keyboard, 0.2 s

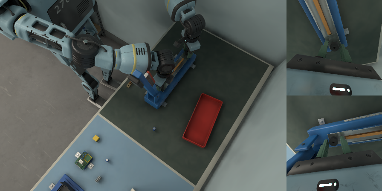R 54 969 450, -3 100 -5, 58 6 81, 38. L 193 971 637, 1 100 -1, -34 1 94, 38. Base. Camera 1055, -3 92 38, 100 4 0

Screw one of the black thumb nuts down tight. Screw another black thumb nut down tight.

R> a1 r1 i1 q23 j1 L> d1 q24
